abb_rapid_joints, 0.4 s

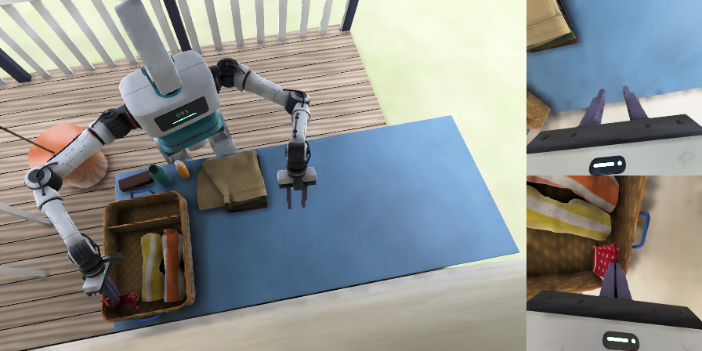R joints 106 69 -109 83 -103 60 -54, 601 -524 149, 50 -17 -85, 80 -27 53, 2. L joints 82 38 -58 80 72 -91 14, 634 225 217, 39 -16 -90, 38 92 0, 42. Torso joints 328. Base. Camera 861 -10 1296, -34 16 -93, 48 88 -3
T_ROB_R: MoveAbsJ [106.0,69.2,-108.7,82.7,-102.5,60.2,-53.6], vmax, fine, tool0;
T_ROB_R: g_MoveTo 1.8;
T_ROB_L: MoveAbsJ [82.1,38.0,-58.4,80.2,71.9,-90.5,13.8], vmax, fine, tool0;
T_ROB_L: g_MoveTo 41.9;
Set_torso [327.8];
Set_base [0.0,0.0,0.0];

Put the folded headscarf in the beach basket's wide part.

T_ROB_R: MoveAbsJ [104.9,69.4,-109.0,82.9,-103.5,58.4,-52.8], vmax, fine, tool0;
T_ROB_R: g_MoveTo 0.0;
